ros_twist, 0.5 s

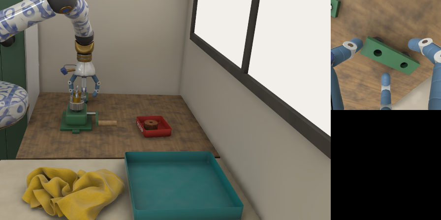R 423 233 35, 1 0 -100, 0 100 0, 80, tips 0 -49 147, 41 24 147, -42 24 147. Base. Camera 444 -1360 586, 19 92 -35, 98 -17 8

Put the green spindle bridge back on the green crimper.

twist: {linear: {x: 0.001, y: 0.000, z: -0.013}, angular: {x: 0.00, y: 0.00, z: 0.01}}
gripper: {position: 0.073}
thumb: {thumb_x: 0.000, thumb_y: 0.009, thumb_z: 0.000}
index: {index_x: -0.004, index_y: -0.002, index_z: 0.000}
middle: {middle_x: 0.006, middle_y: -0.003, middle_z: 0.000}
cmd_vel: {linear: {x: 0.000, y: 0.000}, angular: {z: 0.000}}
